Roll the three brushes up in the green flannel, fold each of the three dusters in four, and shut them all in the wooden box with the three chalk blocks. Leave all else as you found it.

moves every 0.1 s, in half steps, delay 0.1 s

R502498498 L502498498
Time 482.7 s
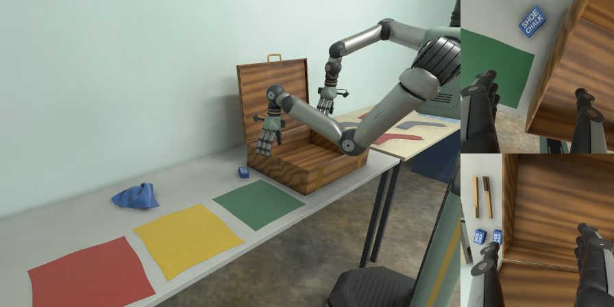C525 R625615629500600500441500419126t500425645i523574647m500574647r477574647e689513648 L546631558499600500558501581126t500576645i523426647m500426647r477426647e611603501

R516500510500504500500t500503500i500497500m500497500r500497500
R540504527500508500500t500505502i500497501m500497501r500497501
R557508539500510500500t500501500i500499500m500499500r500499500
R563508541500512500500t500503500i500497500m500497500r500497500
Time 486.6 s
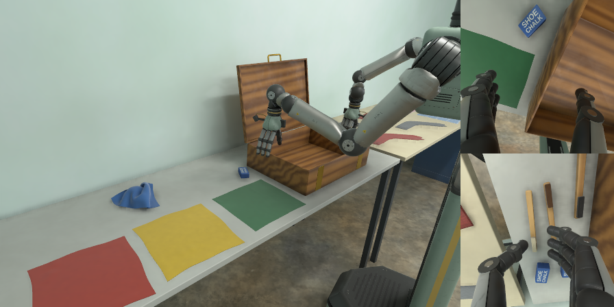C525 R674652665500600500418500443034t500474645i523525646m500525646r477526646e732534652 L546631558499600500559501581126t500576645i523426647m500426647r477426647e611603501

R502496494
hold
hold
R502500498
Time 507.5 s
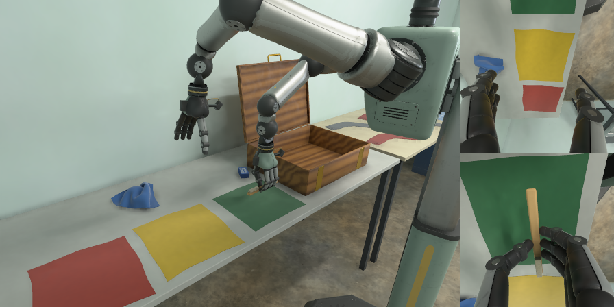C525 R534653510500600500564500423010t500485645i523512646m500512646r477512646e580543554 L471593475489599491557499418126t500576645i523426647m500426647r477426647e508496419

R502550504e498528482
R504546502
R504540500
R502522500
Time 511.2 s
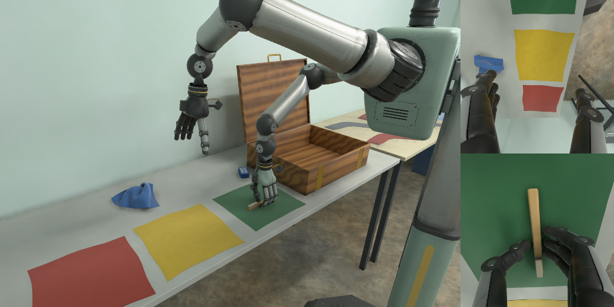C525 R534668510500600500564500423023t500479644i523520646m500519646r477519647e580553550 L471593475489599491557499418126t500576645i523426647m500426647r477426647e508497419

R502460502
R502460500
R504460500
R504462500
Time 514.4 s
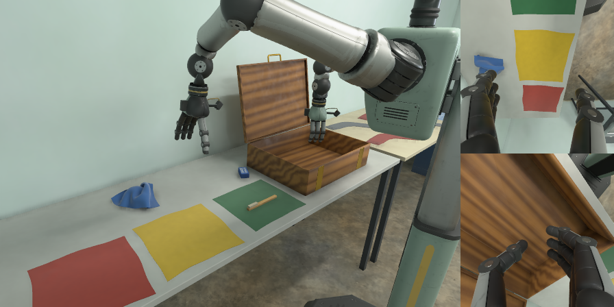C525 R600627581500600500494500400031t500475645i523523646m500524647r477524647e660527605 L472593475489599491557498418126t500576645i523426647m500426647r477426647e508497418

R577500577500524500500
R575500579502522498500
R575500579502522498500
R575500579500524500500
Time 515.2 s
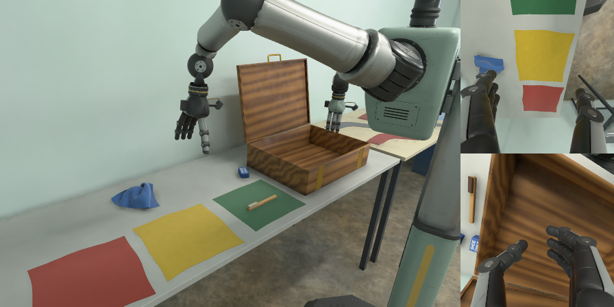C525 R633628615500600499459499409031t500475645i523523646m500524647r477524647e697530596 L472593475489599491557498418126t500576645i523426647m500426647r477426647e508497419

R575500579502522498500
R575500577502524498500
R575500579502524500500
R575502577500524500500
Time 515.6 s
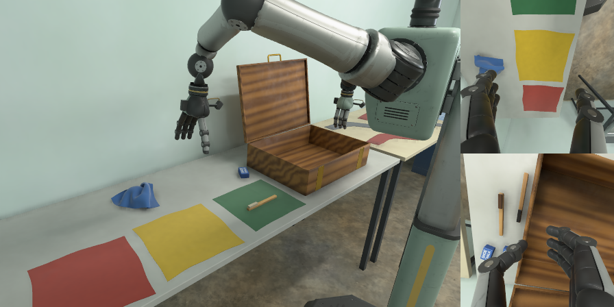C525 R650628633500600500444500417031t500475645i523523646m500524647r477524647e705531592 L472593475489599491557498418126t500576645i523426647m500426647r477426647e508497419

R573504573500524500500
R565512567502522500500
R553522557502522498500
R539536543502516498500
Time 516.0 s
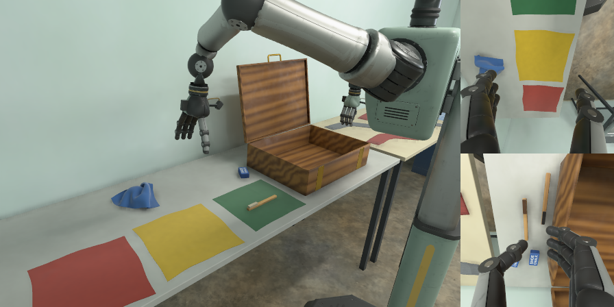C525 R666631650500600499429499430031t500475645i523523646m500524647r477524647e703532593 L472593475489599491557499418126t500576645i523426647m500426647r477426647e508497419

R526550532
R516564520502504500500e464504523
R508570510e458510523
R502572508502504500500e456522519
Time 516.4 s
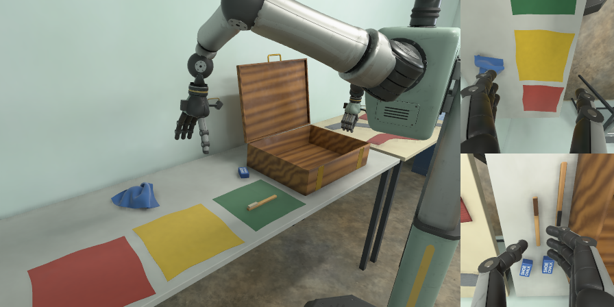C525 R670643655500600500426500433031t500475645i523523646m500524647r477524647e698533596 L472593475489599491557498418126t500576645i523426647m500426647r477426647e508497419

R504574502500504500500e454528519
R500544500e470518510
hold
hold
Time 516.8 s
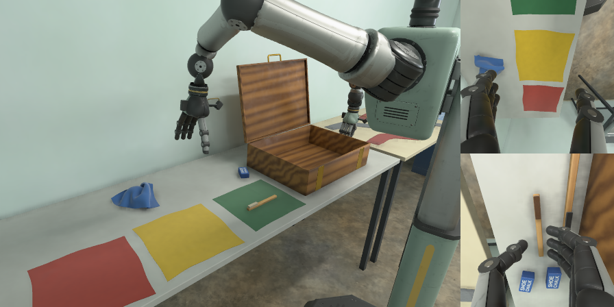C525 R670655656500600499425500434031t500475645i523523646m500524647r477524647e690537599 L472593475489599491557498418126t500576645i523426647m500426647r477426647e508497419

hold
hold
R500498498
R498498498
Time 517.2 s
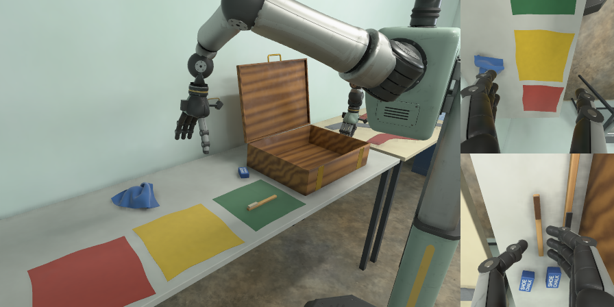C525 R671655656500600500425500434031t500475645i523523646m500524647r477524647e690537599 L472593475489599491557498418126t500576645i523426647m500426647r477426647e508497419

hold
R498498496
hold
hold
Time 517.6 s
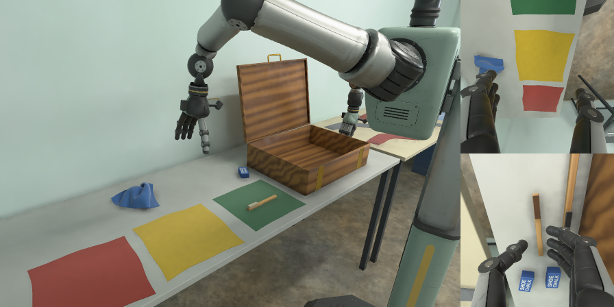C525 R670655656500600500425500434031t500475645i523523646m500524647r477524647e690537599 L472593475489599491557498418126t500576645i523426647m500426647r477426647e508497419

hold
R500512498
R502528496
R502534496
R502534496
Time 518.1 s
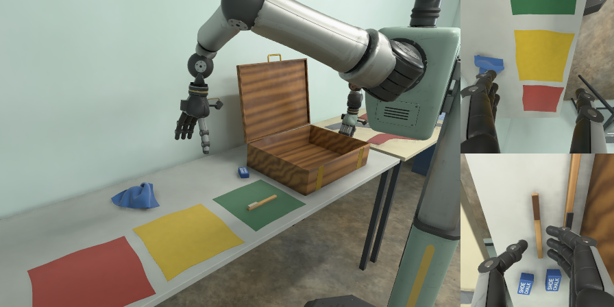C525 R670660656500600500425500434031t500475645i523523646m500524647r477524647e687539600 L472593475489599491557498418126t500576645i523426647m500426647r477426647e508497419

R500534496502502500500
R502530496
R500516496
hold
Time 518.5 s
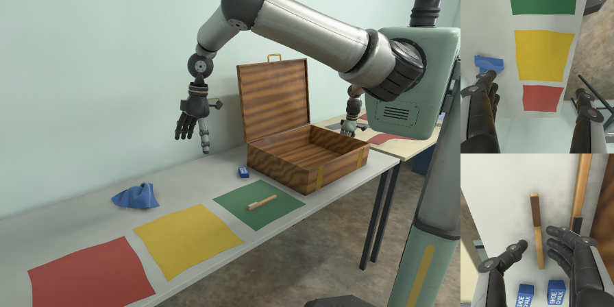C525 R670666656500600500424500435031t500475645i523523646m500524647r477524647e684543600 L472593475489599491557498418126t500576645i523426647m500426647r477426647e508497419

R500498498
hold
hold
R500500498
R500502498
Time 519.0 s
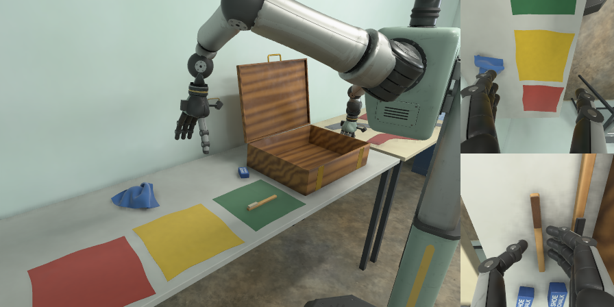C525 R670667656500600500424501435031t500475645i523523646m500524647r477524647e684543600 L472593475489599491557498418126t500576645i523426647m500426647r477426647e508497419

R500504496
R500504496500500502500
R500504498
R502504500
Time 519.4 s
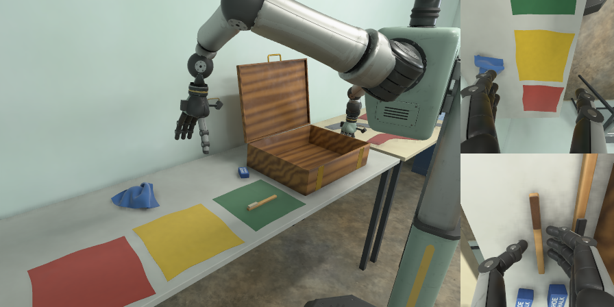C525 R670669656500600500424500435031t500475645i523523646m500524647r477524647e683544600 L472593475489599491557498418126t500576645i523426647m500426647r477426647e508497419

R500504498
R500504496
R500496496
Rt500500501
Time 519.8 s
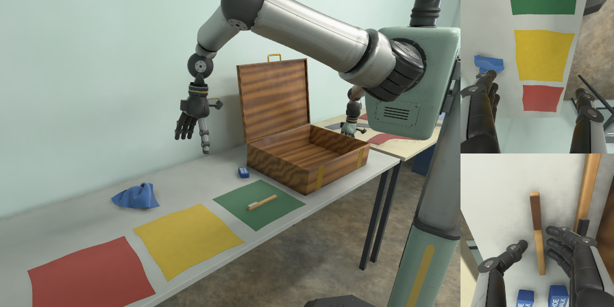C525 R670669656500600500424500435031t500475644i523523646m500523646r477524647e683545601 L472593475489599491557498418126t500576645i523426647m500426647r477426647e508497419

hold
hold
R500498498
hold
